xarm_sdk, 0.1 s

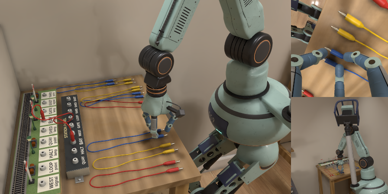R 324 106 33, -4 0 -100, 100 0 -4, 30, tips 0 -34 147, 15 8 147, -15 9 147. Base. Camera 557 744 612, -24 -80 -55, -96 29 0
arm.set_servo_cartesian([324.4, 106.3, 32.6, -177.8, 0.1, 90.0])
arm.set_gripper_position(177)
arm.move_thumb(0.0, -33.9, 146.9)
arm.move_index(15.0, 8.4, 146.7)
arm.move_middle(-15.0, 8.6, 146.9)
base.move(0.0, 0.0, 0.0)

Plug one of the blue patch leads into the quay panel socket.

arm.set_servo_cartesian([324.3, 105.8, 21.7, -177.9, 0.0, 89.7])
arm.set_gripper_position(175)
arm.move_thumb(0.0, -34.0, 146.9)
arm.move_index(14.5, 8.9, 146.7)
arm.move_middle(-15.1, 8.6, 146.8)
base.move(-0.2, 0.3, 0.0)
